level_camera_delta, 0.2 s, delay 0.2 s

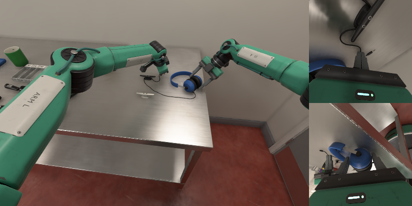R 217 511 609, -58 81 -7, 56 34 -75, 69. L 46 528 716, 19 86 47, -35 -39 85, 0. Camera 1401, 0 75 67, 100 0 0

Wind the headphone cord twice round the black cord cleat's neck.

R500500500500500500490 L502499433475544527499
